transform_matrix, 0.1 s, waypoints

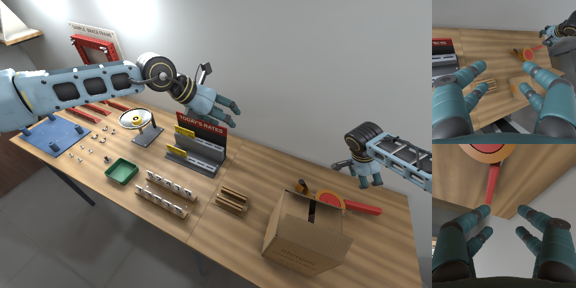R 492 -515 171, -5 -48 -88, 100 0 -6, 36, tips 19 -26 131, 19 26 131, -19 26 131, -19 -26 131. L 547 -26 399, 22 -66 -72, -60 -67 43, 49, tips 19 33 131, 19 -32 131, -19 -32 131, -19 32 131. Base. Head 0 48. Camera 134 -2 749, 67 0 -74, 0 -100 0
right matrix: -0.030 0.998 -0.047 0.492 0.879 0.004 -0.478 -0.515 -0.477 -0.055 -0.877 0.171; gripper: 0.036; thumb: 0.019 -0.026 0.131; index: 0.019 0.026 0.131; middle: -0.019 0.026 0.131; ring: -0.019 -0.026 0.131
left matrix: 0.767 -0.602 0.224 0.547 -0.338 -0.675 -0.656 -0.026 0.546 0.428 -0.721 0.399; gripper: 0.049; thumb: 0.019 0.033 0.131; index: 0.019 -0.032 0.131; middle: -0.019 -0.032 0.131; ring: -0.019 0.032 0.131
base: 0.000 0.000 0.000
head: -0.001 0.837

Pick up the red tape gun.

right matrix: 0.204 0.974 -0.097 0.460 0.895 -0.225 -0.384 -0.539 -0.396 -0.008 -0.918 0.139; index: 0.019 0.027 0.131; middle: -0.019 0.027 0.131
left matrix: 0.772 -0.597 0.219 0.548 -0.335 -0.674 -0.659 -0.026 0.541 0.435 -0.720 0.399; gripper: 0.050; index: 0.019 -0.033 0.131; middle: -0.019 -0.032 0.132; ring: -0.019 0.033 0.132
head: -0.005 0.836
